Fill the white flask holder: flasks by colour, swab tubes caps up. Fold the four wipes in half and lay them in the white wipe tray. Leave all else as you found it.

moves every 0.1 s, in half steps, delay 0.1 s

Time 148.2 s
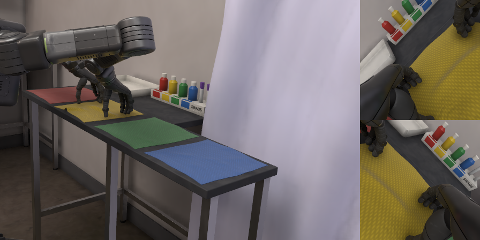C516 R449607628498600499560502580070t515504624i521589625m504589625r488590621l473588609e474529546 L419607663499600499413499452070t515496624i521411625m504410625r488410621l473412609e335559701

R499508498 L499506498
L499508498
hold
Rm501501501
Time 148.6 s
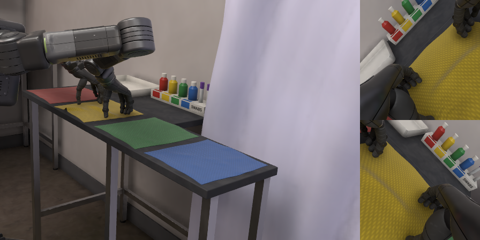C516 R450607628499600500560501580070t515504624i521589625m504589625r488590621l473588609e474530546 L419607663500600499413500451070t515496624i521411625m504411625r488410621l473412609e335559701

Rm501502501 L498508499
Ri500501500 Lm500499501
hold
Rm500502502
L498506499
hold
Rm501503501 Lm500499502
Li501499500
Rm501504501 Lm500498502
hold
R498504499 L498504499i499500500
R498500499m500504501 L498500499m501498501
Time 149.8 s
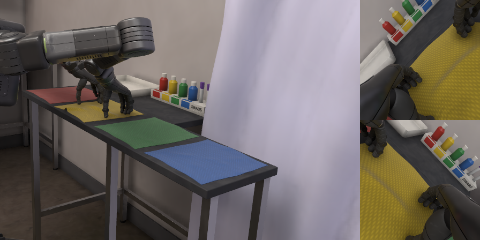C516 R450607628500600500560500580070t515504624i521590625m504589625r488590621l473588609e474530546 L419607663500600500413500451070t515496624i522410625m504411626r488410621l473412609e335560701

R498494499 L498494499
R497488497m500504501 L498488499m501498500
R494488493 L493488496
R489490489m500499499 L487492491502500499500m500500499
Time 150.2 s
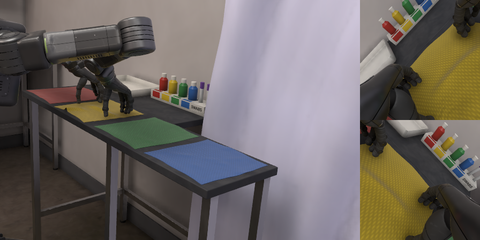C516 R449606628499600499560502580072t515504624i521590625m504592626r488590621l473588609e474529545 L419606663499600499413499451071t515496624i521410625m505409626r488410621l473412609e335559701

R486496487501500498500m500497499 L486498487m499501499
R487502491 L489504490
R492508494 L492506494
R497508497 L498508499
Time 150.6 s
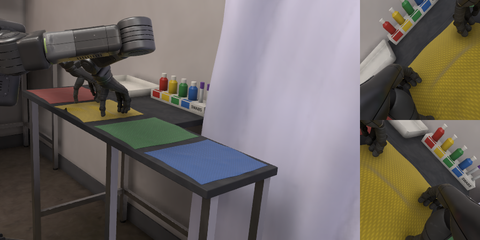C516 R447606626500600499560501580071t515504624i521590625m504590625r488590621l473588609e474529545 L417606662499600500413499451071t515496624i521410625m504410625r488410621l473412609e335559701

hold
hold
L498498499
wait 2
R500500500 L499500498
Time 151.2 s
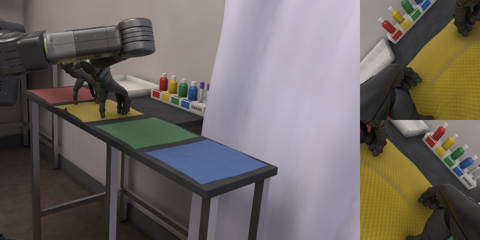C516 R447607626500600499560501580071t515504624i521590625m504590625r488590621l473588609e474530545 L417607662499600500413499451071t515496624i521410625m504410625r488410621l473412609e335560701

R500504500 L499502498
R498506499 L499504498
R498506499 L498506499
R499506498 L498506499
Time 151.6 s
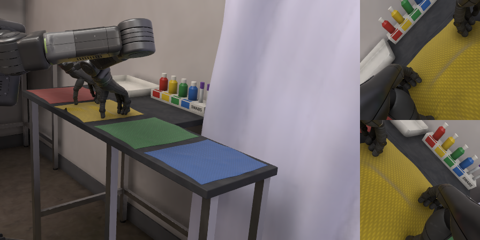C516 R447607626500600500560500580071t515504624i521590625m504590625r488590621l473588609e474530545 L417607662500600500413500451071t515496624i521410625m504410625r488410621l473412609e335560701

R499506498 L498506499m501500501
Lm501501501
Li501501500
Rm500500501
hold
hold
Rt500501500
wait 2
R499504496t500506500i500494500m500494501r500494500l499497500 Lt500494500i500506500m500506501r500506500l499503500
Rt500512500i500489500m500489500r500489500l499491500 Lt500489500i500511500m500511500r500511500l499509500
Rt500513500i500488500m500488500r500488500 L498504499t500488500i500512500m500512500r500512500
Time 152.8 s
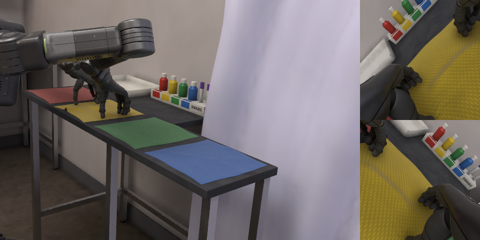C516 R447607626500600500560500580070t515504624i521589625m504589625r488589621l473588610e475531545 L417607662500600501413501451070t515496624i521412625m504411625r488411621l473413610e334560701

Rt500512500i500488500m500501500r500488500 L497504497t500488500i500512500m500499500r500512500
Rt500511500i500488500m500502500r500488500l500494499 Lt500489500i500512500m500498500r500512500l500506499
R497504497t500510500i500489500m500503500r500490500l500490500 Lt500490500i500512500r500511500l500510500
Rt500510500i500499500r500495500 Lt500490500i500501500r500505500
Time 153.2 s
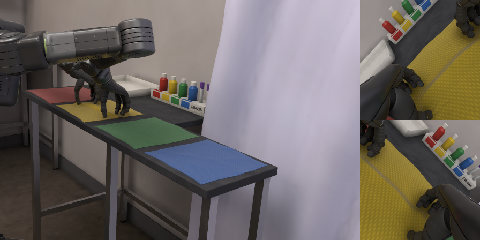C516 R447607626500600500560500580052t515514625i521576626m504587625r488573622l472578609e475530545 L417607662500600500413500451052t515484625i521423626m504413625r488426622l472422609e335560701

Rt500503500i500497499m500499500r500503500l500502500 Lt500497499i499506499m500502500r500495500l500498500
Rt501511498i500490498m500494500l500504500 Lt501485496i499513497m500508499r500495500l500496500
Rt502522494i500483496m500490499 Lt503474492i499521496m500512499r500497500
Rt503531489i499480495m500487498r500501500 Lt503472491i499522495m500511499
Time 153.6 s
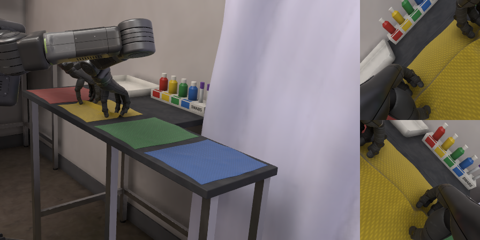C516 R447607626500600500560500580044t515521625i521573625m504588625r488571622l472574610e475530545 L417607662500600500413500451041t515476624i521425626m504414625r488427622l472426610e335560701

Rt502525491i499485496m500486499r500498500l500497500 L496504499t502479492i500518495m500510499r500504500l500503500
Ri499489497m500488498r500495500l500495500 L496504499t501489496i500511497m500511499r500506500l500506500
Rt498481507i501509503m500500501r500498500l501499500 Lr500506500l500506500
Rt499490505i500503502m500500501r500497500l501497500 L495504497t500493498r500505500l501505500
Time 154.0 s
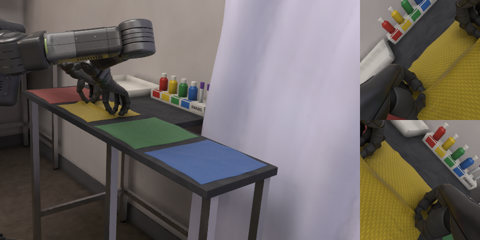C516 R447608626500600500560500580006t516546618i520558623m504576624r488571622l472572610e475531545 L417608662500600500413500452006t517454618i521441623m504425624r488430622l472428610e335560701

R499504496t501502500i500496499m500498500r500497500l500497500 Lt500495499i500509498m500504500r500504500l501504500
Rt502517494i500491498m500496500 L498506499t499500501i500507499r500504500l500504500
Rt501513496i500493498 L498506499t499503502i500506499m500500501r500504500l500504500
Rt500503500i500498500m500497501r500498500l500498500 Lt499505502i500504499m500499501
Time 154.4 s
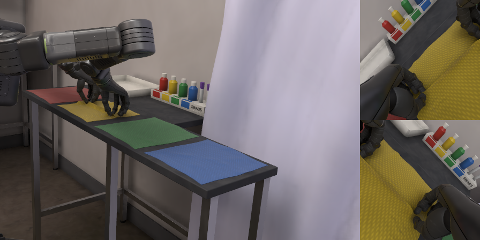C516 R447608626500600500560500580008t516543620i521557623m504575624r488567622l472569610e475531545 L417608662500600500413500451004t517455620i521442624m504431624r488436622l473434610e334560701

R499506496t500499501i500498500m500498501 Lt499506503i500503500r500502500l500502500
Rt499496502i500499500m500499501r500498500l501498500 Lt499507502i500502500
Rt499495502i500500501r500498500l500498500 L495506497t499506502i500501500m500498501r500501500l500501500
Rt499494502i500501501 Lm500499501r500502500l500502500
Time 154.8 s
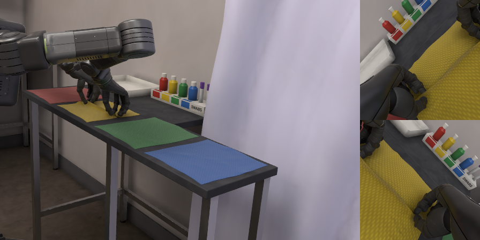C516 R447608626500600500560500580008t516543621i521558624m504574624r488565622l472567610e475531545 L417607662500600500413500451010t516461622i521442625m504431624r488439622l472437610e334560701

Rt500495502i500502501 Lt500503501
R497506497r500499500l500499500 Lt500502501
Rt500497501 Lt500502501
Rt500496501 Lm500498501
Rt500498501 Lt500501500m500499500
Rt500502499i500499499m500498500 L497504497t500497499i499504499m500501500
R499504496t501507498i500497499m500497500 Lt501492498i499507499m500502500
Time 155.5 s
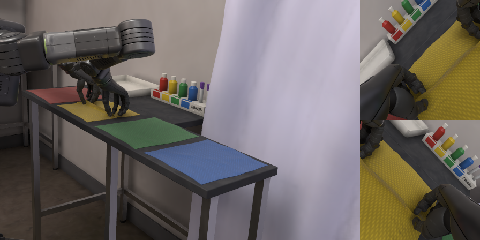C516 R447608626500600500560500580013t515538623i521558624m504574624r488563622l472565610e475531545 L417607662500600500413500451013t515464623i521442625m504430625r488441622l472439610e334560701

Rt501509497i500496499m500496500 Lt501490497i499508498
Lt501491497m500502500
R497502495r500499500l500499500 Lt500494498i500508498m500502500r500501500l500501500
R497504495i500496499
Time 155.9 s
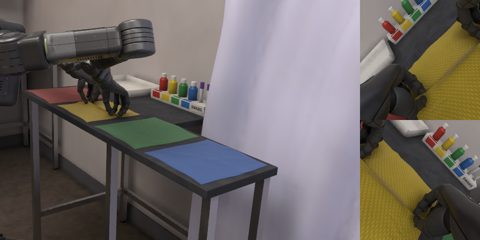C516 R447608626500600500560500580008t516542622i521557624m505573624r488563622l472565610e475531545 L417607662500600500413500451005t516458622i521443625m504432625r488441622l472439610e335560701

Rm500496500 Lt500494498
Lt500493498i499509497m500502500r500502500l500502500
hold
Rt501506498r500499500l501499500
Li500510497m500501500r500501500l501501500
Lt501493497
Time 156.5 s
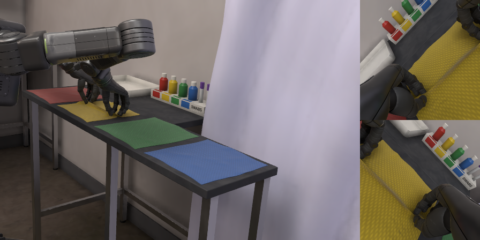C516 R447607626500600500560500580007t516543622i521557624m505573625r488561621l473563610e475531545 L417607662500600500413500451003t516457622i521443626m504435625r488444622l472442610e335560701

Lm500501499r500501500
Rm500496500 Lt500492497l500501500
R497504495 Li499510496
R497502495 L495504495m500501500
Ri499495498 L495502495
R497498497m500495499 L495500497
R497496497 L495496497
R499492496l500499500 L497492497
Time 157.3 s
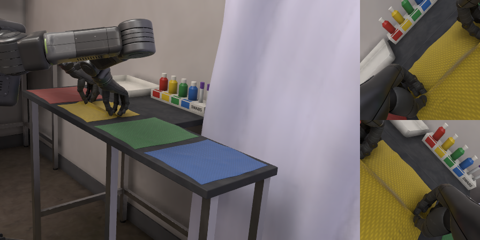C516 R447607626500600500560500580006t516543622i521557624m505572625r488561621l473563610e475531545 L417607662500600500413500451002t516457622i521444626m504437624r488445622l473443610e335560701

R499488498t501506498r500499500 L499488498
R499486498 L500486500
R498484501 L498486501
R498484501i500494499 L498486501
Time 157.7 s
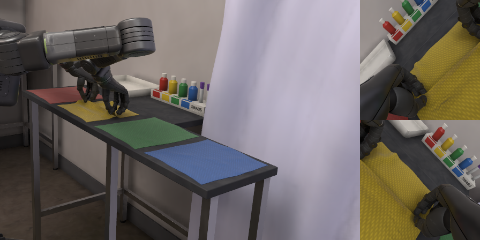C516 R447606626500600499560501580005t515543622i520557624m505568624r488560621l473562610e474530544 L417605661499600500413499451002t516457622i521444626m504437624r488445622l473443610e335559701

R499486498 L499486498
R499486498t501507497m500499500 L499484498
R499486498i500494498r500499500l500499500 L499484498
R499486498 L500486500
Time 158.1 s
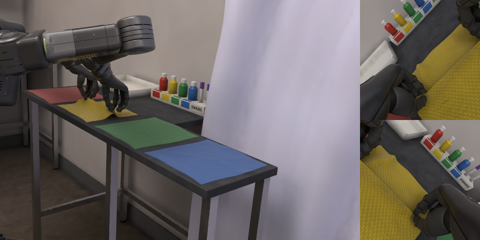C516 R447603626500600499560501580004t515543622i521556625m505568624r488560621l473562610e474528544 L417603661499600500413499451002t516457622i521444626m504437624r488445622l473443610e335558701

R499490498 L498490499
R498490499 L498492499
R498492499 L498492499
hold
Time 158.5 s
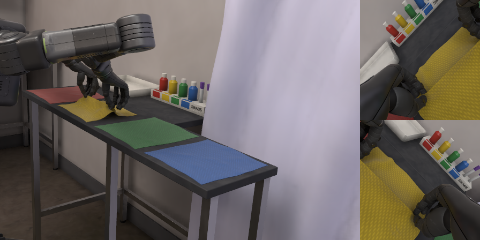C516 R447601626500600499560501580004t516543622i521556625m505567624r488559621l473561610e474527543 L417601661499600500413499451002t516457622i521444626m504437624r488445622l473443610e335557701

R500496500 Li499510497
L500498500
Lr500501500
Lt501491497
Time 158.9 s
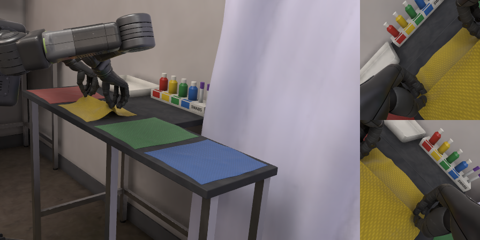C516 R447600626500600499560501580004t516543622i521556625m505567624r488559621l473561610e474527543 L417600662499600500413499451002t516458623i521445626m504437624r488445622l473443610e335557701

Li499510496l500501500
hold
R499496498 L499496498
R499494498 L499492498
R499488498e498490499 L498486499
R498482499e496482499 L498482499
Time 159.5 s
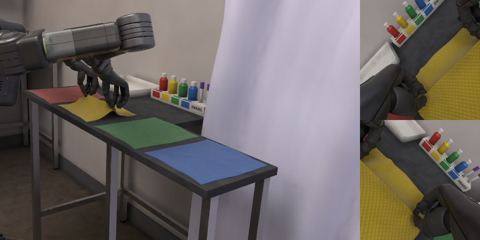C516 R447600626500600499560501580004t516543622i521556625m505567624r488559621l473561610e474526543 L417600662499600500413499451002t516457623i521444626m504437624r488445622l472444610e335557701

R498476499 L498476499
R498470499 L499470498
R499466498 L499468498
R499464498 L500464500
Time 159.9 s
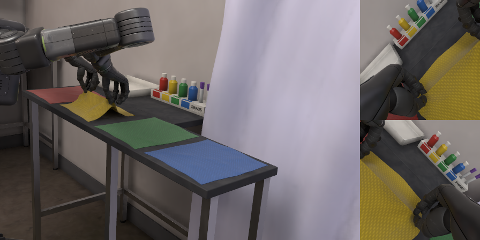C516 R447595626500600499560501580004t516543622i521556625m505567624r488559621l473561610e473523542 L417595661499600500413499451002t516457623i521444626m504437624r488445622l472444610e336554702

R500462500 L500462500
R500462500 L500462500
R502462499 L500462500502500499500
R502462501501500498500 L502462501e501474504
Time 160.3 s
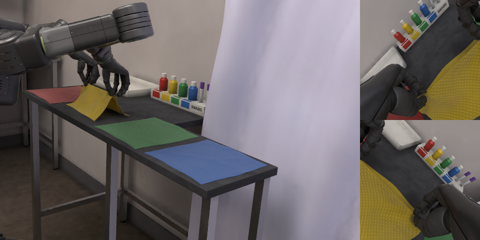C516 R447588626500600499560501580004t516543622i521556625m505567624r488559621l473561610e472519540 L417588662499600500413499451002t516457623i521444626m504437624r488445622l472444610e336551702

R503464503 L503464503501500498500
R505464503501500498500e492478494 L503464503501500498500
R505462505503500497500 L503462503503500497500
R505462505 L505462505503500497500
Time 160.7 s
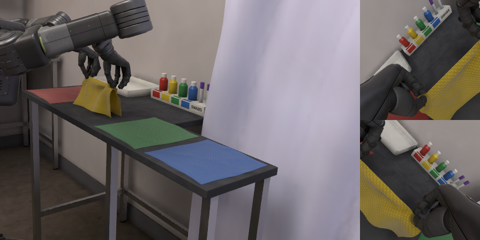C516 R448581627501600500560500580004t516543622i521556625m505567624r488559621l473561610e471516539 L418581662501600501413501451002t516457623i521444626m504437624r488445622l472444610e337546702

R505464505503500497500 L505464505503500497500
R507464504 L505464505503500497500
R507464504503500497500 L505464505
R505464505 L505464505503500497500
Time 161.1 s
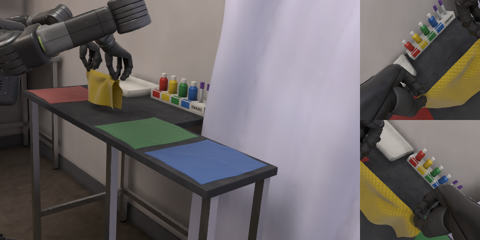C516 R450574628503600502560497580004t516543622i521556625m505567624r488559621l473561610e470513537 L419574664503600503413504452002t516457623i521444626m504437624r488445622l472444610e338543702

R505466505503500497500 L505466505503500497500
R503470503 L505468503
R503474503501500498500 L505474503501500498500
R502478501501500498500e493486498 L502478501
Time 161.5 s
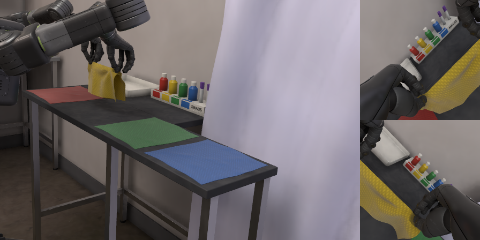C516 R451567630504600504560494580004t516543622i521556625m505567624r488559621l473561610e469511536 L421567665504600505413506452002t516457623i521444626m504437624r488445622l472444610e339540701

R502484501 L501484502501500498500
R500490500 L500490500
hold
hold
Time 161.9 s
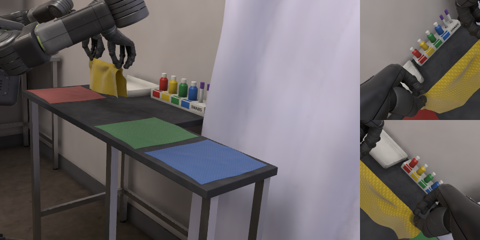C516 R452564630505600505560493580004t516543622i521556625m505567624r488559621l473561610e468509536 L421564665506600506413508452002t516457623i521444626m504437624r488445622l472444610e339538701

hold
hold
hold
hold
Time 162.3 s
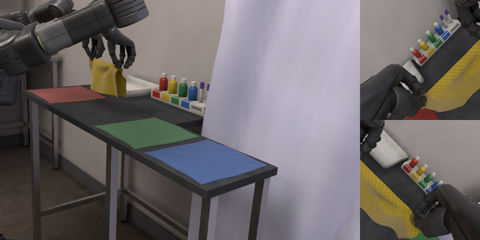C516 R452564630505600505560493580004t516543622i521556625m505567624r488559621l473561610e468509536 L422564665506600506413508452001t516457623i521444626m504437624r488445622l472444610e339538701

hold
hold
hold
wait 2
B501504500
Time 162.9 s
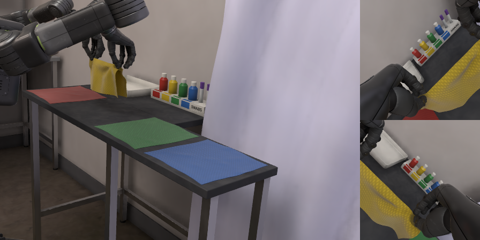C516 R452564630505600505560493580004t516543622i521556625m505567624r488559621l473561610e468509536 L421564665506600506413508452001t516457623i521444626m504437624r488445622l472444610e339538701

B502513500
L497498503 B503526501
R493496506499500498500 B504538501
R492496508 B505547501
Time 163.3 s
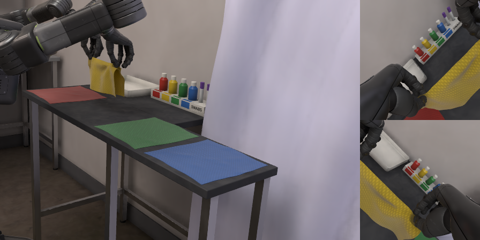C516 R448564636505600505560493580004t516543622i521556625m505567624r488559621l473561610e465509541 L418564671505600506413508452001t516457623i521444626m504437624r488445622l472444610e336538706

B506554502
B507559502
B508561502
B508561502
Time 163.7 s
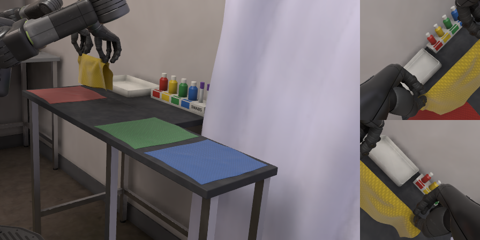C516 R434564657506600505559493580004t516543622i521556625m505567624r488559621l473561610e452509561 L403564692506600506413508451001t516457623i521444626m504437624r488445622l472444610e323538725

B507559502
B506553501
B505546501
B504536501
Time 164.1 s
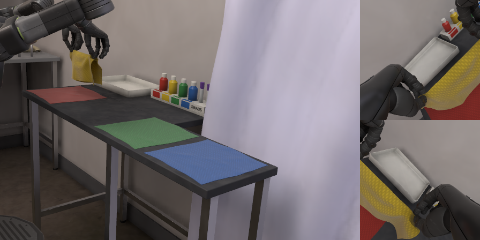C516 R420564679506600505559493580004t516543622i521556625m505567624r488559621l473561610e438509582 L389564714506600506413508451001t516457623i521444626m504437624r488445622l472444610e308538746

B503526501
B502513500
hold
hold
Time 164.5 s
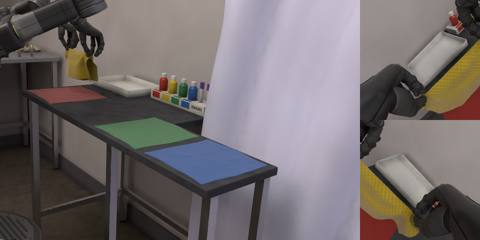C516 R414564687506600505559493580004t516543622i521556625m505567624r488559621l473561610e432509592 L383564722506600506413508451001t516457623i521444626m504437624r488445622l472444610e302538756

hold
hold
hold
hold
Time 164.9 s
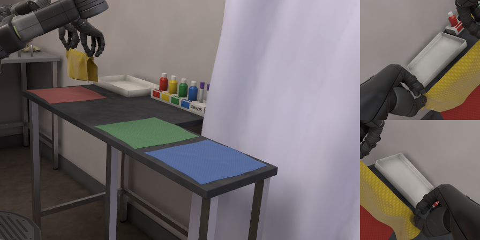C516 R415564686506600505559493580004t516543622i521556625m505567624r488559621l473561610e432509592 L384564721506600506413508451001t516457623i521444626m504437624r488445622l472444610e301538756

hold
hold
hold
hold
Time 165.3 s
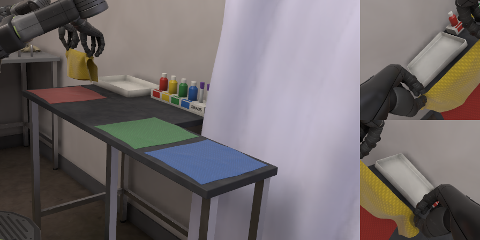C516 R415564686506600505559493580004t516543622i521556625m505567624r488559621l473561610e432509592 L384564721506600506413508451001t515457623i521444626m504437624r488445622l472444610e301538756

hold
hold
hold
hold
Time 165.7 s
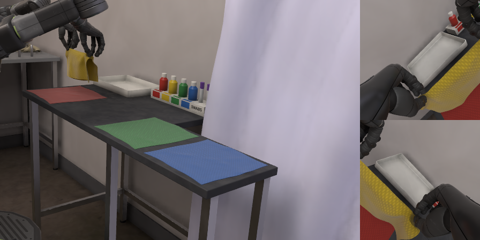C516 R415564686506600505559493580004t516543622i521556625m505567624r488559621l473561610e432509592 L384564721506600506413508451001t515457623i521444626m504437624r488445622l472444610e301538756

hold
hold
hold
hold
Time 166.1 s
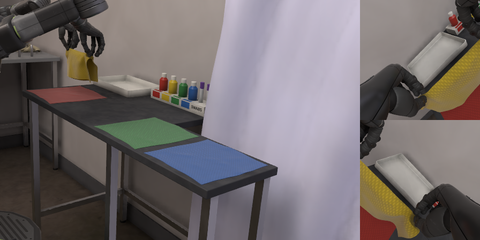C516 R415564686506600505559493580004t516543622i521556625m505567624r488559621l473561610e432509592 L384564721506600506413508451001t515457623i521444626m504437624r488445622l472444610e301538756

hold
hold
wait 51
R502498501 L502498501
R505498505501500498500 L505498505501500498500
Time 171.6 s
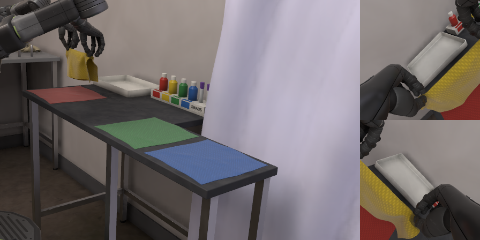C516 R415564686506600505559493580004t516543622i521556625m505567624r488559621l473561610e432509592 L384564721506600506413508451001t515457623i521444626m504437624r488445622l472444610e301538756

R513498511503500497500 L513498511503500497500
R521498517505500495500 L519498518505500495500
R529500523505500495500 L529500523505500495500
R534500528506500492500 L537500530506500492500
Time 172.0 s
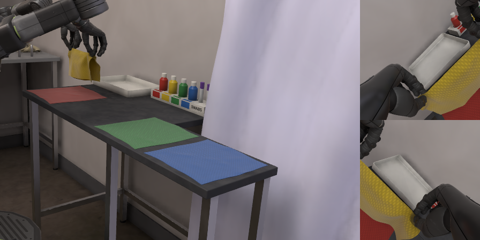C516 R418564689508599507559490580004t516543622i521556625m505567624r488559621l473561610e432510593 L387564723508599508414510451001t515457623i521444626m504437624r488446622l472444610e302539756

R542500534508500492500 L542500534508502490500
R545500538510500489500e502506516 L545498538510500489500
R547500537510502489500 L547500537510500489500
R547498537510502489500 L547498537510500489500
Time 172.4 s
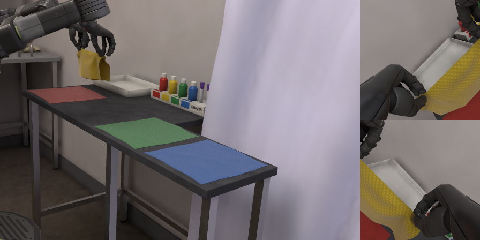C516 R426565696514598512558483580004t516543622i521556625m505567624r488559621l473561610e433512596 L396564731513598513414518452001t515457623i521444626m504437624r488446622l472444610e304541755

R547500537510500491500 L548500539508500490500
R545500538510500489500 L548500539508502490500e512506497
R545498538510500489500 L548500539510502489500e512504497
R545498538510500489500 L546498540509500487500
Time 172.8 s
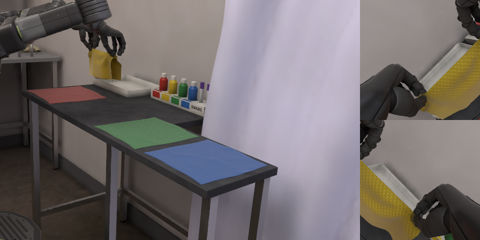C516 R437565704520596518557474578004t516543622i521556625m505567624r488559621l473561610e434514600 L406565739520596518415526453001t515457623i521444626m504437624r488446622l472444610e307543755

R548500539510500489500 L545500538509500487500
R548502539510500489500e501514527 L547500537510500489500
R548502539510502491500 L548500539510500489500
R545502538510502491500 L546502540508500490500
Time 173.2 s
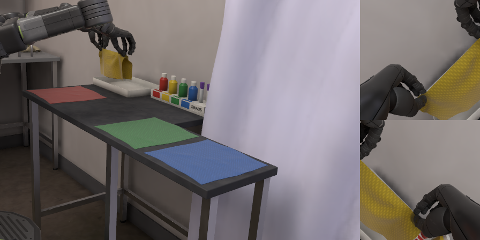C516 R447565713527593523555465576004t515543622i521556625m505567624r488559621l473561610e434518605 L416565748527593524418535456001t515457623i521444626m504437624r488446622l472444610e310545754

R545506538510500489500 L546506540508500490500
R545506538510500489500 L546506540508500490500
R548508539508500492500 L545510538510500489500e525510491
R546510540508500492500e495520536 L546510540510500489500
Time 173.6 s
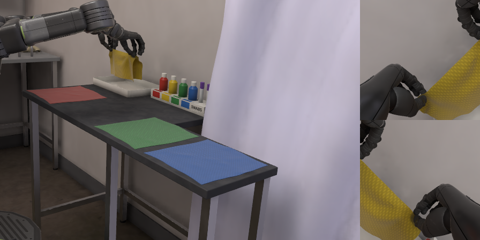C516 R457566721533590529552457573004t515543622i521556625m505567624r488559621l473561610e435522611 L427566757533590529420543458001t515457623i521444626m504437624r488446622l472444610e315547752

R545512538508500490500 L545512538508500490500
R543510538510500489500 L543512538508500490500
R542516534508500492500 L540516535508500492500
R537514532506500492500 L537512532506500492500
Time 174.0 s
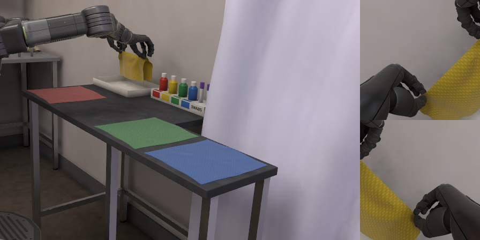C516 R467569730539586534549450571004t515543622i521556625m505567624r488559621l473561610e434527618 L437569765539586534423550460001t515457623i521444626m504437624r488446622l472444610e321549749

R529510525507500494500 L532508527504500493500
R524506521505500495500 L524506521505500495500
R516502512503500497500 L516502512
R508498508503500497500 L508500506501500498500
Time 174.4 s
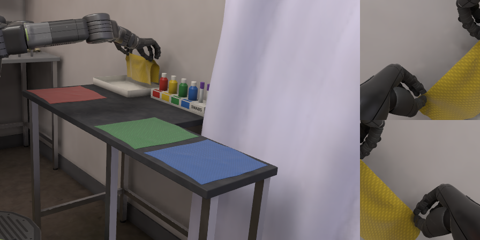C516 R474572736542583537547445569004t515543622i521556625m505567624r488559621l473561610e433533623 L444572772542583537425555463001t515457623i521444626m504437624r488446622l472444610e326552746

L502498501501500498500
hold
R499498498
hold
